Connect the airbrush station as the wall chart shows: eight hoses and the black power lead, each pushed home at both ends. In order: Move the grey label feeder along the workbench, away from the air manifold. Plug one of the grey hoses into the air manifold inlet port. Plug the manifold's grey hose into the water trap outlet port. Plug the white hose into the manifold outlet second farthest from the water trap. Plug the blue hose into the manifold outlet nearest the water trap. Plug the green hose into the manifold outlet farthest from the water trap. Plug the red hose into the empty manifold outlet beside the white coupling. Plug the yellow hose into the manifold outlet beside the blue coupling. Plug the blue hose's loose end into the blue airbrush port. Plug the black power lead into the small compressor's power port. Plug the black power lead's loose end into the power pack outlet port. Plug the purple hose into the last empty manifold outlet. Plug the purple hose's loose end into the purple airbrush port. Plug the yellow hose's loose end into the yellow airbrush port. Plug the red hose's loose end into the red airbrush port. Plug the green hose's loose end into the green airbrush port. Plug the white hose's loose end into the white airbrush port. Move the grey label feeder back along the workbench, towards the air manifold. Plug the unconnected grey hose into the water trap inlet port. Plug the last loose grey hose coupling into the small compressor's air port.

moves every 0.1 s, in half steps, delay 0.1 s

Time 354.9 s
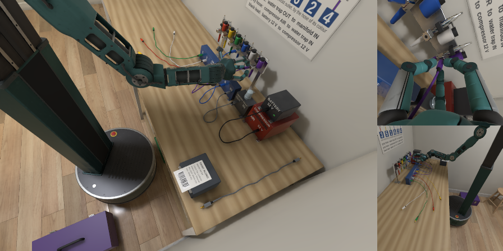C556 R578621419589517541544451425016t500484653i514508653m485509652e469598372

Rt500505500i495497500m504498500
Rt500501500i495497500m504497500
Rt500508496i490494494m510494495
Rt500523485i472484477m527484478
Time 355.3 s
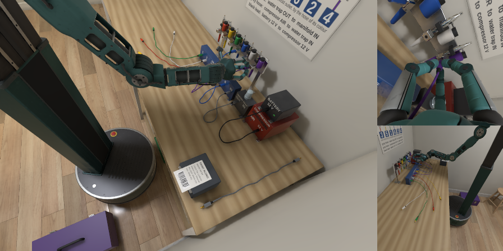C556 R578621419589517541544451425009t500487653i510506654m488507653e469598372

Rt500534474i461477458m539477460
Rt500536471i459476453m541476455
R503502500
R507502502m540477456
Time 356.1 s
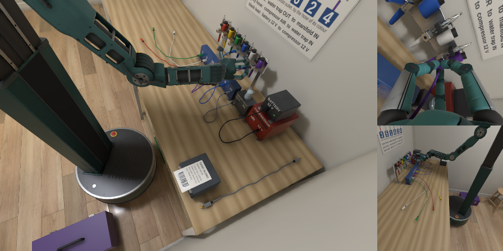C556 R579621420589517542544451425004t500490651i508505651m490506651e471597373

R527498511
R527500511
hold
hold
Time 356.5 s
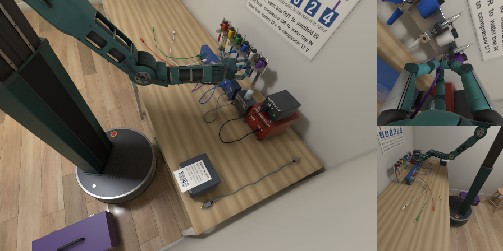C556 R580621420589518542545451425004t500490651i508505651m490506651e473596373

R511500504t500527481i467481469m533481471
R500500500t500510495i487492492m513492493
R497500500t500499500i499500500m501500500
R494500499t500499500i501500500m499500500
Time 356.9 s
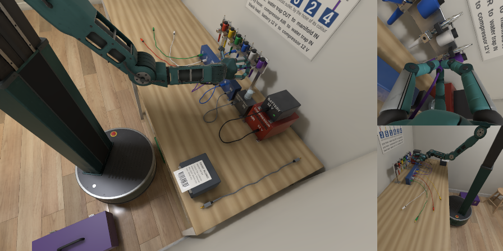C556 R580621420589517541544451425005t500489651i508505651m489506651e472597373

R490500498t500499499i501500499m499500499
R485498494t500499499i501500499m499500499
R471490487t500494500i505503499m496502499
R459478482t500491501i510506500m492504500
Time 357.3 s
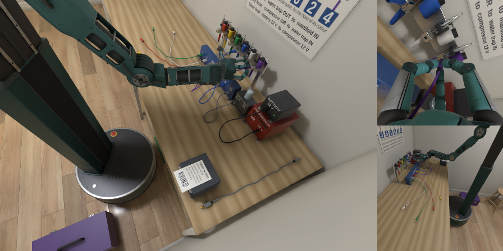C556 R578621420589518541544451425011t500487651i511506652m487508652e469598373

R450458476i509505501
R442444480499498498500t500495501m496502501
R428452507494486499500i502501501
R418472539488474502500
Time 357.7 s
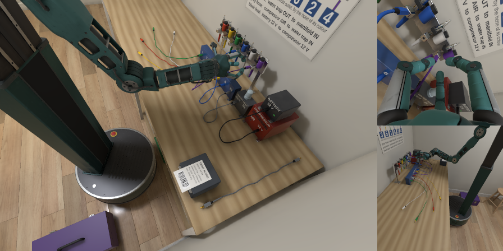C556 R568613415589518542545450426029t500478652i520511652m480512652e460604370

R410496560483466501500
R408516567482460500500
R406528569483458501500
R407530566483456501500
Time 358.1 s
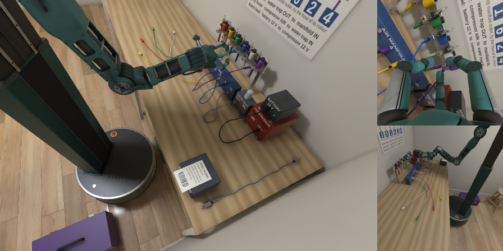C556 R549612426578524558560444443030t500477652i520512653m480512652e453607371

R405532564483456501500
R405532564486456501500
R407532566486456501500
R408530565486456501500
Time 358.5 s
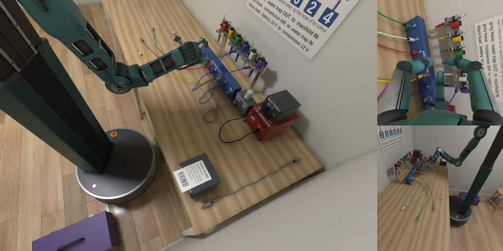C556 R529619440557532576574439471030t500477652i520512653m480512652e448609373

R408532565486456501500
R408532565486456501500
R407532566487454503500
R408534567488454502500
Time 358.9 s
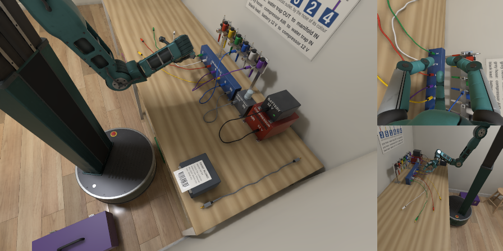C556 R508626454531541586578438502030t500477652i520512653m480512652e447609377

R411536568488454502500
R411534568490454503500
R411532568488454504500
R408534567488454504500
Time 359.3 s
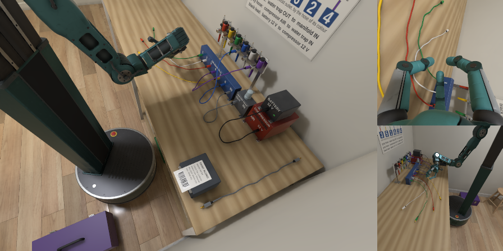C556 R488633468501548588573440532030t500477652i520512653m480512652e448607385

R408534565490454503500
R406534556488454504500
R408536542487458506500
R414536524488462507500
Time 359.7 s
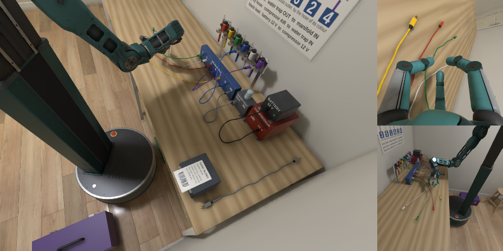C556 R468641481471555579560446559030t500477652i520512653m480512652e450602397

R431536504486468509500
R446536490486474509500
R462532482488482507500
R476524481491488508500
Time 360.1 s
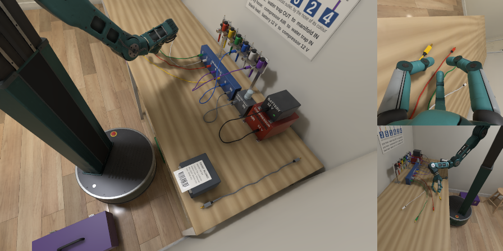C556 R452649483451559564546455577030t500477652i520512653m480512652e450597406

R489512486
hold
hold
hold
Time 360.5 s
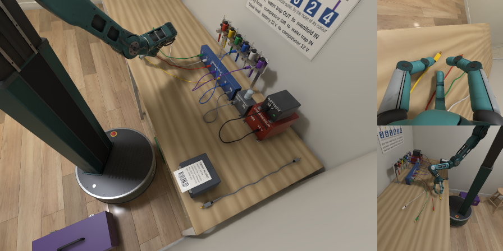C556 R448652480446560559543460581030t500477652i520512653m480512652e450596407

hold
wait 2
R490514513t500501500i499499500m501500500
R482528528t500507497i490494496m509495496
R477532532499498498500t500502500i498499500m501499500
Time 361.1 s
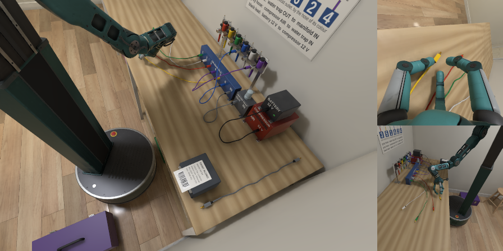C556 R447654482446560559543460581029t500478652i520511652m480511652e450596408

R480528526t500505498i493496497m506496497
R487520519t500512495i486492492m514492493
R492512509t500501500i498499500m501500500
R495508504t500505498i493496497m507496497
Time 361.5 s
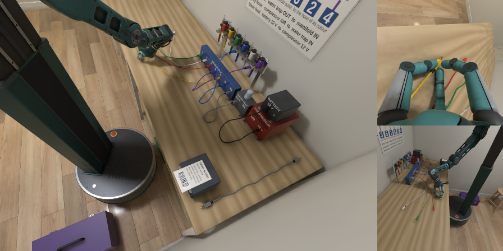C556 R443659487445560558542460581004t500488648i508504647m491505647e451590415

R498510501t500508496i490494494m510494494
Rt500508497i491495495m510494495
R499506498t500506498i496498498m508496496
Rt500503500i501501502m505497498
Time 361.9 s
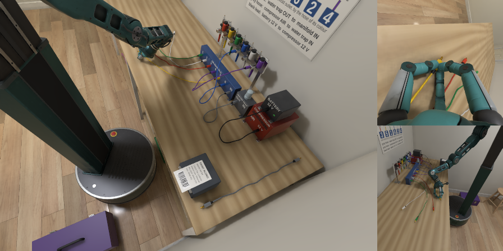C556 R443659487445560558542460581001t500488649i503502645m490506649e452588417

Rt500505498i499499500m508495496
Rt500516490i485491488m521488484
Rt500527480i473484472m534481468
Rt500528478i473484470m535480464
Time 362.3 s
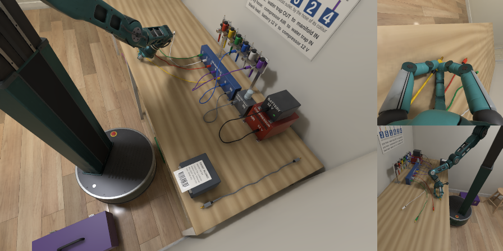C556 R443660487446560558542460581000t500489649i501501645m490506649e452589417

Rt500529479i472484470m537479463
Ri473484471
hold
hold
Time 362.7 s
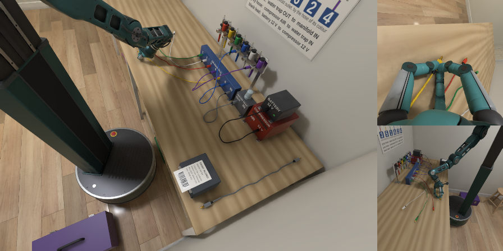C556 R443660487446560558542460581000t500490648i501500644m490506649e452589417

R504486505500504500500
R512466508499508498500
R529450507496514493500t500527481i475485474m535480466
R547444501494524487500t500522486i480488482m530483474
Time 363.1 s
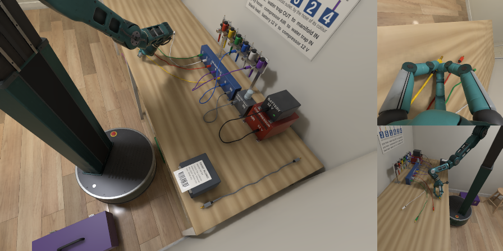C556 R445655488449562560545460580000t500490648i500500644m490505649e451591415

R560450495495534484500t500521487i481489483m529483475
R567460494495538484500t500525483i477487478m532482470
R569468493495542484500t500528480i474485473m535480465
R571472492495542484500t500527480i475485473
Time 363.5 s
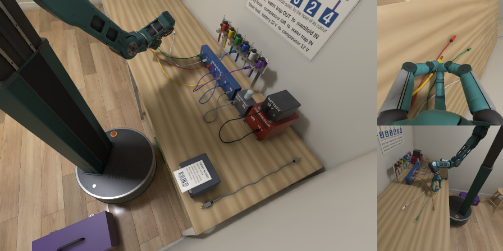C556 R459646488472569567558457569000t500489648i500500645m490506650e449597407

R569472490496544485500t500523485i480488481m530483473
R570472487497544487500t500520488i483490485m527484478
R567472484498544488500
R567472484498544491500
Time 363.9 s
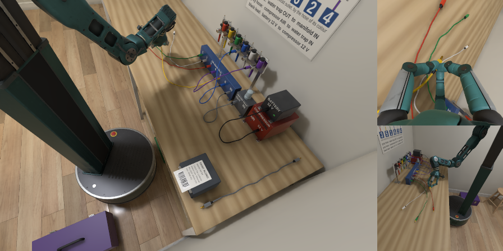C556 R474640486501573569573452549000t500489649i500500645m490506650e448600403

R570472484499544493500t500521487i482489484m528484477
R570474484501546492500
R567476484501546492500
R567474484502546493500
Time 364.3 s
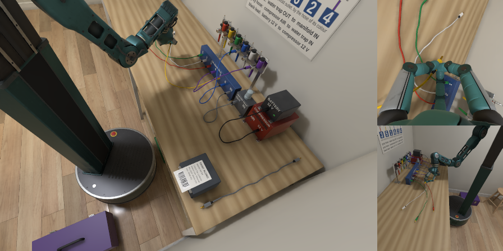C556 R489634482528572563582448524000t500489649i500500645m490505650e449601400

R568474486503544495500
R568476486505544496500
R571476486507546496500
R570474487507546496500
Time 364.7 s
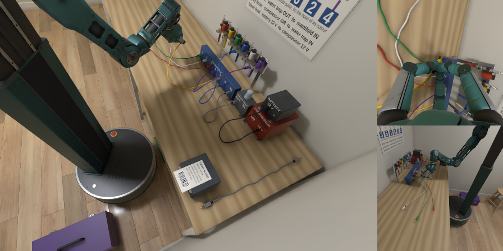C556 R504629479549570553584445495000t500489649i500500645m490505650e450601400

R570474487510544497500
R570474487512544498500
R571476489512544498500
R572476490514542499500
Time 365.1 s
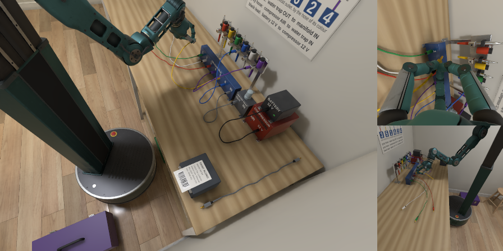C556 R520624476565566539576446465000t500489649i500500645m490505650e453599401

R573478492517540499500t500523485i480488481m530483474
R576478495516538497500t500523486i480488482
R575482501513532500500i480488481
R569488506510524500500t500526482i476486476m533481468
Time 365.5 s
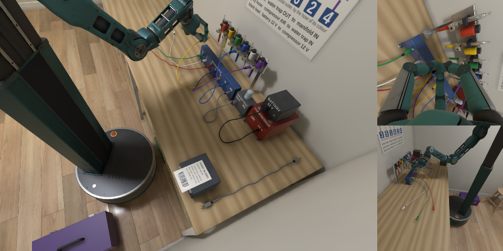C556 R536619474575562525562450439000t500490649i500500645m490506650e459595403

R556494509507514499500t500529478i473485471m536479463
R539498510504506499500t500530477i472484469m537478461
R521498506
Rt500526482i476486476m533481468
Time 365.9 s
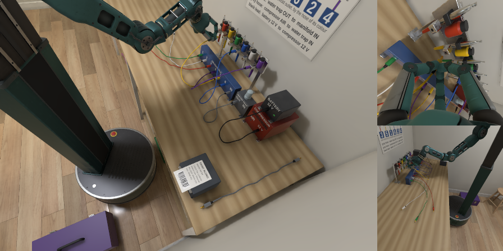C556 R547618476577561521556453431000t500490649i500500645m491505650e465589407

Rt500521487i481489483m528484476
hold
hold
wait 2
R500500500
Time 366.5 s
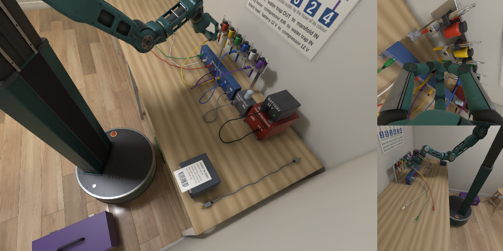C556 R547618476577561521556453431000t500490649i500500645m490506650e466588407

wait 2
R511502504498508504500
R519502508497512505500
R518500509498510504500
R512500506t500522486
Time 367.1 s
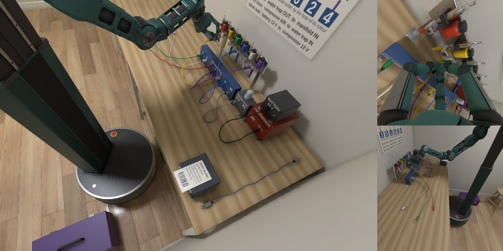C556 R549618477576562517553454429000t500490649i500500645m490506650e467585409

R509498505
R508498504
R508498504
R508498504t500525483i477487478m532481471
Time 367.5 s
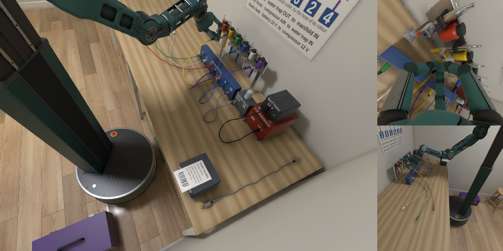C556 R551618477576563515552454428000t500490649i500500645m490506650e469582411

Rt500528480i474485473m535480465
Rt500531476i472484468m538478460
hold
R505498503t500531477
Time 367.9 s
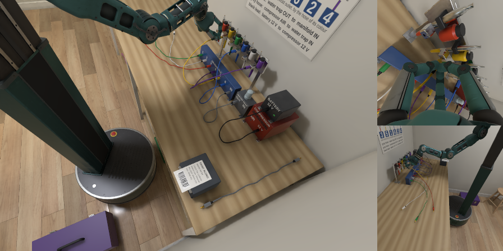C556 R552618478576563515553454429000t500490649i500500645m490506650e470581411

hold
hold
hold
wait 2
R508498504
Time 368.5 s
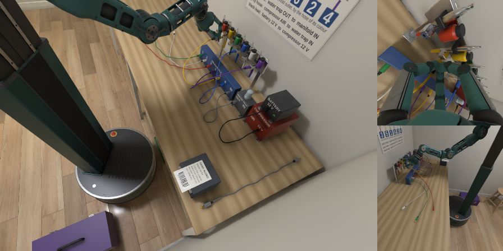C556 R552618478576563515553454429000t500490649i500500645m491505650e470581411

hold
R511498504
Rt500530477i472484469m537479461
Rt500522485i481489481m529483474
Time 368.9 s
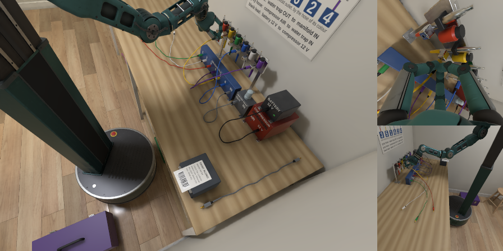C556 R552618478576563515553454429000t500490649i500500645m491505650e470580412

R503498500502498496500t500505497i500500499m510494493
R500500500507496489500t500492503i516509507m494504502
R499502498510492481500t500490503i517510507m492505502
R496506495514490476500
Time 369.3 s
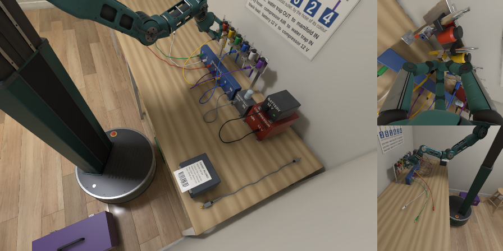C556 R552618478579559518552453428006t500486650i507504648m489506650e469582411

R496506495514490473500m495503502
R496508495514490473500
R497508497514490476500
R497510497514490476500
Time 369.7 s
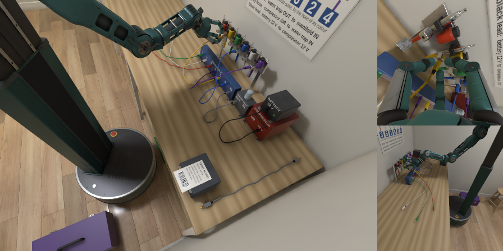C556 R552619478586541530548452427024t500479652i517510652m482510653e463592404

R497512497514490476500
R497514497515490475500
R497512497514490476500
R497510497507494484500
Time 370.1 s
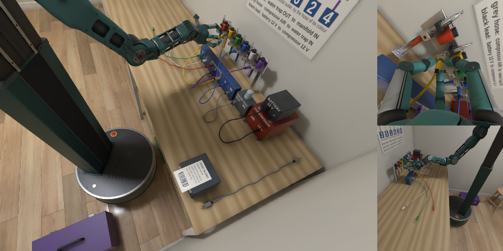C556 R552621478589522539545451425024t500479652i517510652m482510653e459597399

hold
R500500500
Rt500502500i498499500m503498500
Rt500504500i496498500m505497500
Rt500504500
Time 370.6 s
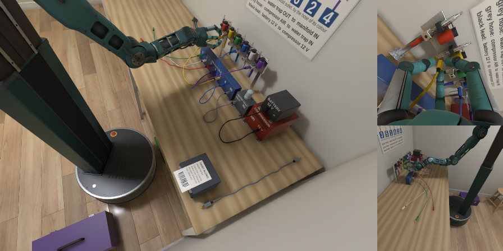C556 R551621477589517541544450425023t500480652i517510652m483510653e458598397

Rt500504500i496498500m505497500
Rt500504500i496498500m505497500
Rt500504500i496498500m505497500
Rt500505500i496498500m501499499
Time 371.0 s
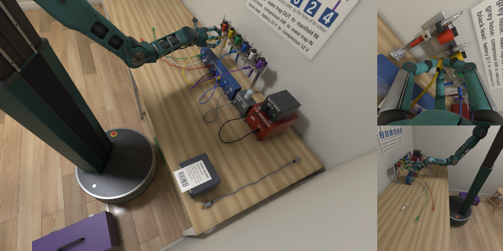C556 R551621477589517541544450425012t500485652i513507652m488507653e458598397

Rt500499500i496497500
Rt500507497i491495495m512493494
Rt500521487i475486480m529483479
Rt500529481i468481470m536479469
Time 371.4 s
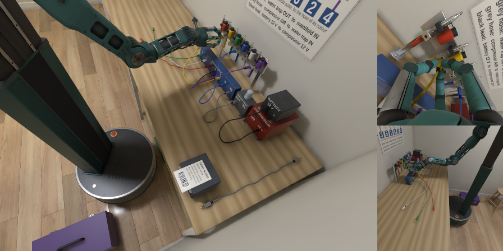C556 R551621477589517541544450425007t500487653i509505653m490506653e458598397

R504500502i469482472
R505500503t500527482m534480470
R512498506t500528481i468482471m536479468
R518498509t500531477i465480465m539477461
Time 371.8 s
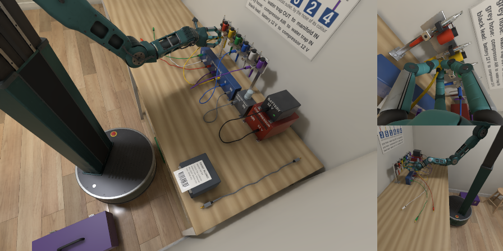C556 R552621478589517541544450425005t500488652i508505651m491505652e458598397

R522496511t500534474i462478460m542476456
R524496511t500535473i461477458m543475453
R526496513i461477457
R526498513
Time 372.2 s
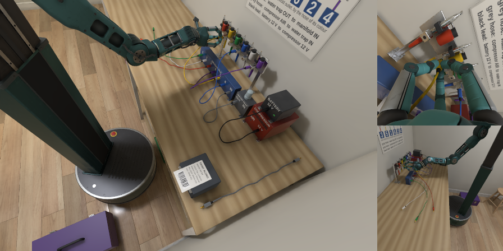C556 R553621478589518541544450425004t500488651i508505651m491505652e460596399

hold
R522496511
hold
hold
R509498505t500519488i476486482m526485481
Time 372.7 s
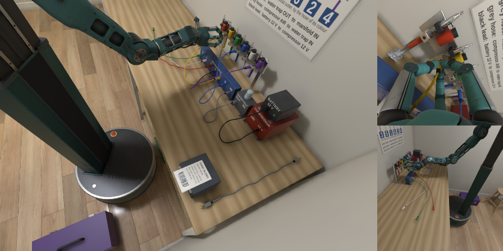C556 R554621478589518541544450425004t500489651i508505651m491505652e461596399

R501500502t500501500i499500500m501500500
R498500501t500499500i501500500m499500500
R494500499t500499500
R492500496t500499499i501500499m499500499
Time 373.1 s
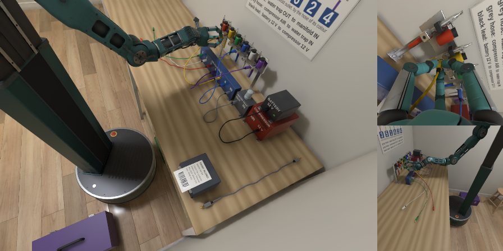C556 R553621478589517541544450425009t500486652i510506652m489507653e459597398

R485498494t500498499i501501499m499501499
R471490490t500491500i508505500m491505499
R457480486t500490501i509505501m490506500
R450462479t500494501
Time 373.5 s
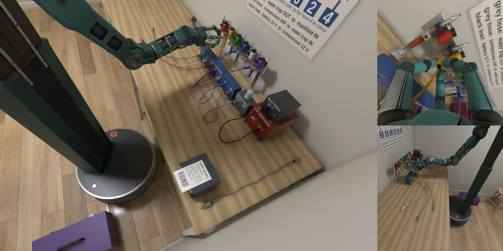C556 R549620477589517541544450425020t500480651i514508651m484509652e457599396

R441446478500498500500m497502501
R428444497493488504500
R416456520485476507500m501499500
R405478539479466509500
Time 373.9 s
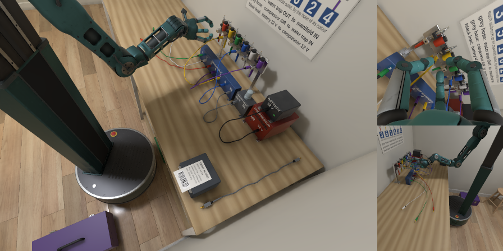C556 R535610474586521546549449430031t500476652i520511652m479512653e448605391

R400500548475460510500
R397512551474454509500
R395516549475452507500
R395516549478452508500
